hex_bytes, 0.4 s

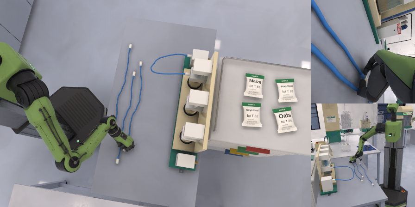R -184 1532 87, -15 81 -56, 97 0 -26, 3, tips 17 32 107, 19 57 108, 7 44 66, -10 41 58. Base. Camera 1533, -1 97 22, 100 1 0

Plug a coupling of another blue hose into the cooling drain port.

7458E96D87027D3809FFF7FD7DD81E7FC8248188008107D880080D7F3800800800
